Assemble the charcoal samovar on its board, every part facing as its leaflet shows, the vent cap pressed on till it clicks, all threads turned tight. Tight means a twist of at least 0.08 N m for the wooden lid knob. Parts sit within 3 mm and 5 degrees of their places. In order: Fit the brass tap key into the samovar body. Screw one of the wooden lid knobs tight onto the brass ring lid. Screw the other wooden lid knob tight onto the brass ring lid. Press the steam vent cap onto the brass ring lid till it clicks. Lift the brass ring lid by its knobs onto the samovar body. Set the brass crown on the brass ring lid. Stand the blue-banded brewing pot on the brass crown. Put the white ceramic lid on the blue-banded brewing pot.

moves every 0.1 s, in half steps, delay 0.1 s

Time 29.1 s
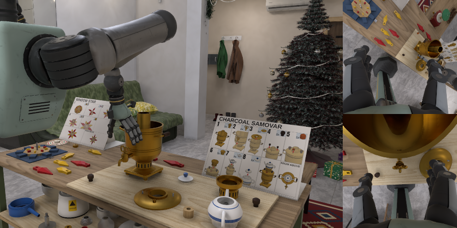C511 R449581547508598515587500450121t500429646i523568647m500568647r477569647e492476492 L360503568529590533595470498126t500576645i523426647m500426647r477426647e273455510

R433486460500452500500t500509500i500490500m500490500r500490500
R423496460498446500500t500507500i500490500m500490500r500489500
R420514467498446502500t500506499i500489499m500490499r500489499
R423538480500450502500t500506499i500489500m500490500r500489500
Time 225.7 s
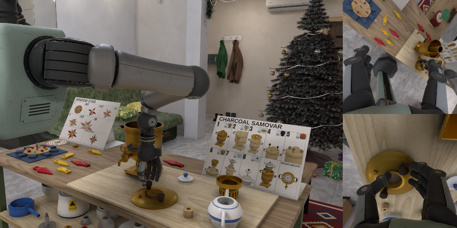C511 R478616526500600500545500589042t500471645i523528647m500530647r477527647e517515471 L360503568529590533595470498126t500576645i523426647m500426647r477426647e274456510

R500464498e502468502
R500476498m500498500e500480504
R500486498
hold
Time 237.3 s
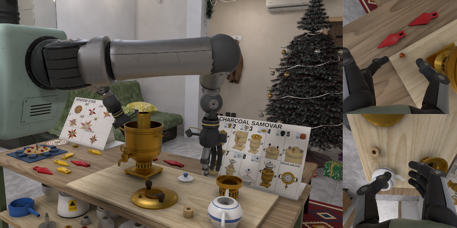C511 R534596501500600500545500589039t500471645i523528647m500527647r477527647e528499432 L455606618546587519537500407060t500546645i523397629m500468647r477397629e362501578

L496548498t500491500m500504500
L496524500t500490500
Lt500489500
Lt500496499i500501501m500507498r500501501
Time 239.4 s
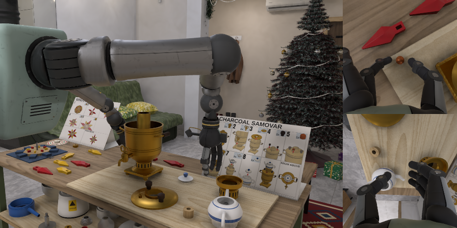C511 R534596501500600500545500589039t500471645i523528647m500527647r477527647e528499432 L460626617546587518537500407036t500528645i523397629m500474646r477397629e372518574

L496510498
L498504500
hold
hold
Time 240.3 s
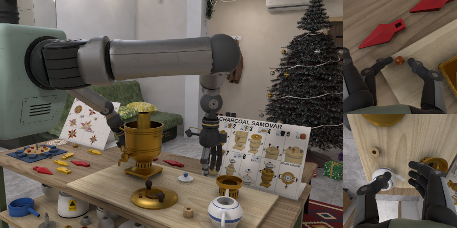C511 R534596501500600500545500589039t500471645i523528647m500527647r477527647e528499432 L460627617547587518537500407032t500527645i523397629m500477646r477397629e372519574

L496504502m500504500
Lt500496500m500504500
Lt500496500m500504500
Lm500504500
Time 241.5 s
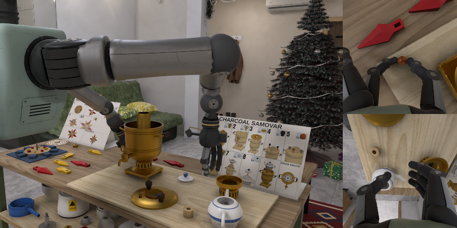C511 R534596501500600500545500589039t500471645i523528647m500527647r477527647e528499433 L460627616547587518536499407019t500525646i523398629m500488647r477398629e372519574

Lt500487496i500506505r500506505
Li500506505r500506505
Li500506505r500506505
Li500507505r500507505
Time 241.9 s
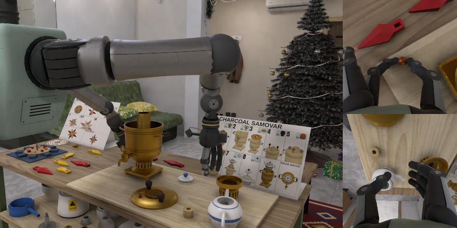C511 R534596501500600500545500589039t500471645i523528647m500527647r477527647e528499433 L460627616547587518536499407017t500524645i523404635m500490645r477404635e372519574

hold
hold
L494500505i500504503r500504503
L491492509502496502500i500505503r500505503
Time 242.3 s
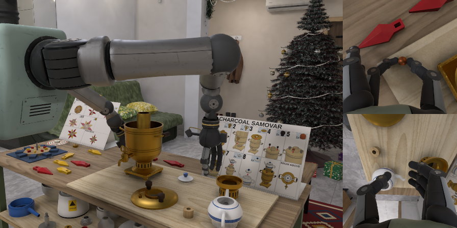C511 R534596501500600500545500589039t500471645i523528647m500527647r477527647e528499433 L460627616547587518536499407016t500524645i523411640m500490645r477411640e372519574

L489478517502490502500i500504502r500504502
L488460525502482500500t500489497i500501500m500510496r500501500
L479448530502472500500t500493498i500501501m500506498r500501501
L473442534502466500500t500495498i500502501m500505498r500502501
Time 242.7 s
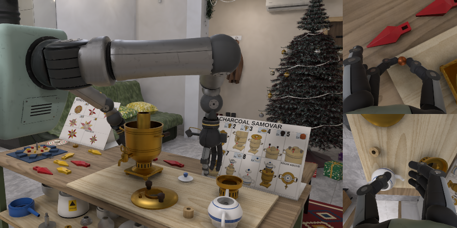C511 R534596502500600500545500589039t500471645i523528647m500527647r477527647e528499432 L459623620544587522543500410016t500523645i523415642m500489646r477415642e370516575

L458444523500468500500t500494498i500501500m500507498r500501500
L441454507500474500500t500495499i500497498m500507498r500497498
R496498500 L423464486500486500500i500498499r500498499
L408470470500494500500i500501500r500501500
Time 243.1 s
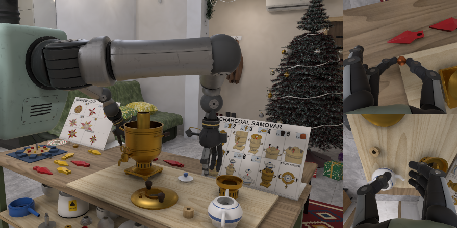C511 R534596501500600500545500589039t500471645i523528647m500527647r477527647e528499432 L448611625538587533564501423017t500523645i523414642m500488647r477414642e358506579

L401474460t500495498i500501500m500508497r500501500e409462509
L401476456t500493498i500501500m500510496r500501500e405470502
L405478456t500492497i500504502m500511495r500504502e398496498
L409478454t500491497i500505503m500513495r500505503e397498489
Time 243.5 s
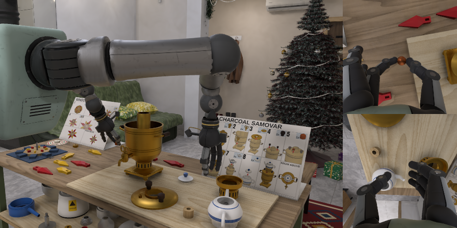C511 R534596501500600500545500589039t500471645i523528647m500527647r477527647e528499432 L427605616538586534565501424017t500523645i523416642m500488646r477416642e335500579

L426480446t500490497i500505503m500514494r500505503e421494487
L451480436498502500500t500489496m500515493
L480484424498504502500
L507484414500506502500
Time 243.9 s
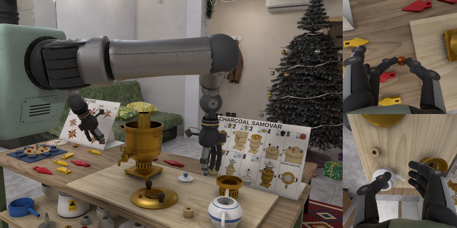C511 R534596501500600500545500589039t500471645i523528647m500527647r477527647e528499432 L413601604538586533564501423016t500522645i523421645m500488646r477421645e321498577

L528486404500508500500t500491497m500513495
L538488401500508500500t500495498m500508497
L538488401500508500500t500496499i500499499m500506498r500499499
L539488397500510500500i500497498r500497498e567488510
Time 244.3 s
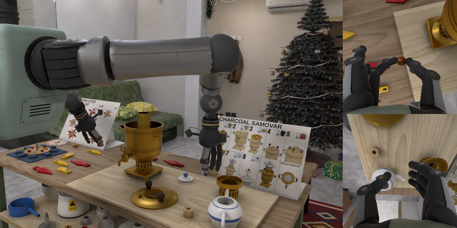C511 R534596501500600500545500589039t500471645i523528647m500527647r477527647e528499433 L419598584540587531560501420017t500523645i523421645m500488646r477421645e328497578

L539488397498510500500i500496498r500496498e582488509
L540488399498508502500i500496498r500496498e590486503
L540488399500508500500
L538488399500508500500
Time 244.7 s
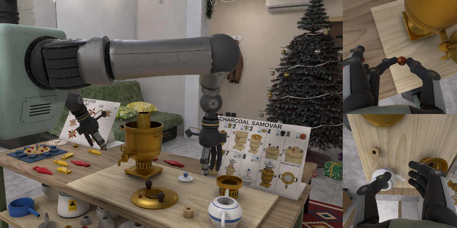C511 R534596501500600500545500589039t500471645i523528647m500527647r477527647e528499432 L427596564541587528555501416017t500523645i523418643m500488646r477418643e342495579

L536488399500508500500
L535490396500508500500
L531494396
L529498396500502500500e629494450
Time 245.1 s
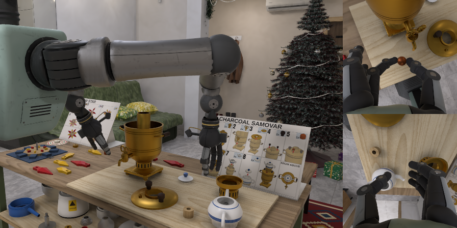C511 R534596501500600500545500589039t500471645i523528647m500527647r477527647e528499432 L436594540543587525549501413017t500523645i523416643m500488646r477416643e373493574

L527500396500502500500e634486431
L525502396e629488416
L525508398500502500500e616502411
L528512410
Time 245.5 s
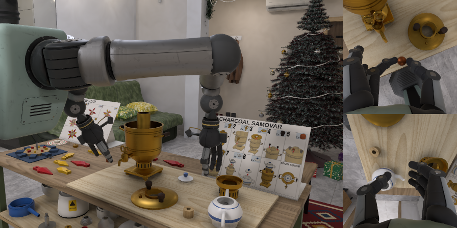C511 R534596501500600500545500589039t500471645i523528647m500527647r477527647e528499433 L442595517543587525548501412017t500523645i523416643m500488646r477416643e401492557

L536524429500504500500
L546536452500508500500
L560552479500512500500e506564499
L566562499498514500500t500494498m500508497e490566519
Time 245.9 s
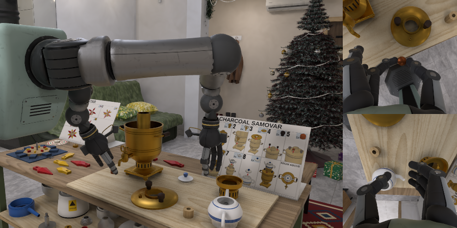C511 R534596501500600500545500589039t500471645i523528647m500527647r477527647e528499433 L452601503544587523544502410017t500523645i523416643m500488646r477416643e411501548

L563560511498514500500t500493498i500501501m500509496r500501501
L555550513500512498500t500492498i500503501m500511496r500503501
L539538509500508498500t500491497m500512495e489542511
L524522506500506498500t500490497m500514494e482542519
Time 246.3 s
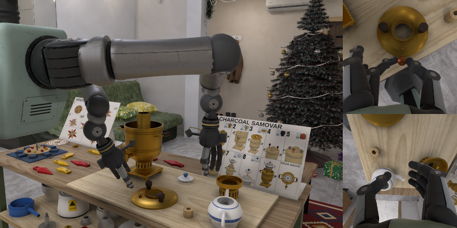C511 R534596502500600500545500589039t500471645i523528647m500527647r477527647e528499433 L464613505545587519536502407017t500523645i523417643m500488646r477417643e410508549

L508510503t500492497i500503501m500512495r500503501e487528513
L500502502t500495499m500507498
Lt500496499i500499500m500506498r500499500
Li500497499r500497499
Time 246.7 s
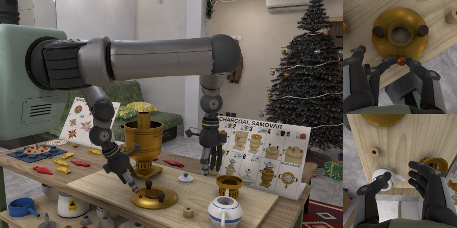C511 R534596501500600500545500589039t500471645i523528647m500527647r477527647e528499433 L468616505546587518534501406017t500523645i523421644m500488646r477421644e408514551

Li500496498m500507497r500496498
hold
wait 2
L500500500
L502502500
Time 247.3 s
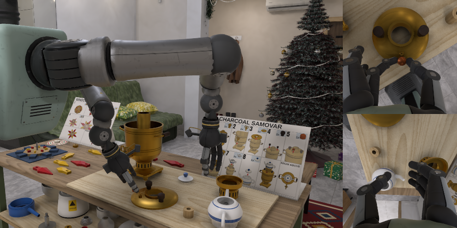C511 R534596501500600500545500589039t500471645i523528647m500527647r477527647e528499433 L468616506546587518534501406017t500523645i523417642m500488646r477417642e408514551

L506504500
L510506503
L512508505
L512508505
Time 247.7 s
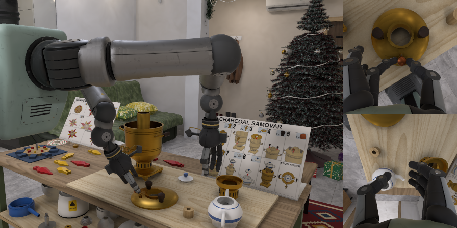C511 R534596501500600500545500589039t500471645i523528647m500527647r477527647e528499433 L470618506546587518534501406017t500523645i523417642m500488646r477417642e408515551

L510508505
L506510502
L502510500i500499500r500499500
L498510500500502500500
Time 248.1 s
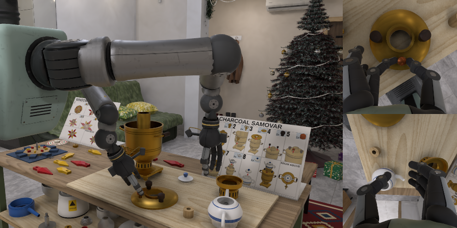C511 R534596501500600500545500589039t500471645i523528647m500527647r477527647e528499433 L472620507546587518534501406017t500523645i523417642m500488646r477417642e408516550

L498510500
L498510500
L496508498e496514502
L496508498e492522503
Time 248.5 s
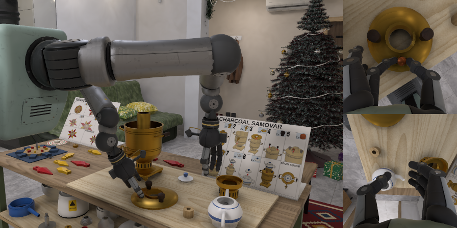C511 R534596501500600500545500589039t500471645i523528647m500527647r477527647e528499433 L473623507546587517533501406017t500523645i523416642m500488646r477416642e408518550

L498506500e489522507
L496504500e489520507
Lt500495499i500501500m500509497r500501500
Lt500493498i500503501m500511496r500503501
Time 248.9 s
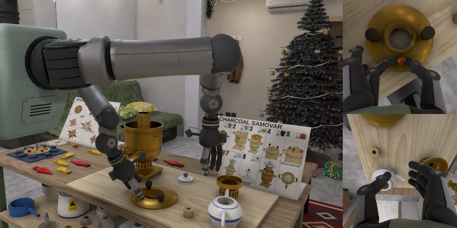C511 R534596501500600500545500589039t500471645i523528647m500527647r477527647e528499433 L473623507547587517533501406017t500523645i523416642m500488646r477416642e406522551

Lt500492498i500504502m500512495r500504502
Lt500491497i500504502m500514494r500504502
Lt500490497m500516493
Li500502501r500502501
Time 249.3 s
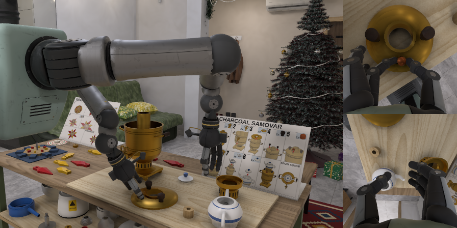C511 R534596501500600500545500589039t500471645i523528647m500527647r477527647e528499433 L473624507547587517533501406016t500522644i523421645m500488646r477421645e406522551

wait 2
L496500498t500495499m500508497
L498498498t500501500m500501500
Lm500499500
L498498498t500501500i500499500r500499500
L496494498t500501500m500500499
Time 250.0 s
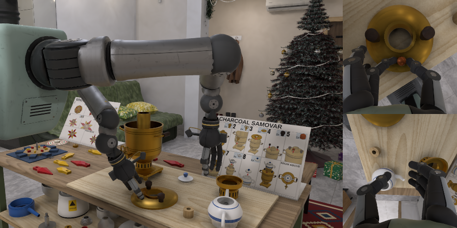C511 R534596501500600500545500589039t500471645i523528647m500527647r477527647e528499433 L473623507546587517533501406020t500523645i523421645m500486647r477421645e406522551

L496486498t500501500m500499500
L498478498t500504500m500496500
L498474498m500496500
L498478498t500502500i500492495m500494500r500492495
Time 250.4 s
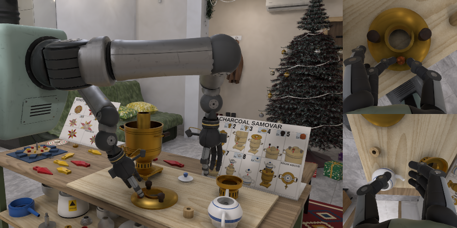C511 R534596501500600500545500589039t500471645i523528647m500527647r477527647e528499433 L473620506546587517533501406024t500525645i523420645m500484646r477420645e406520551

L496484498t500498500i500477484m500502500r500477484
L496490498t500496500m500504500
Lt500496500i500485489r500485489
Lt500496500m500505500
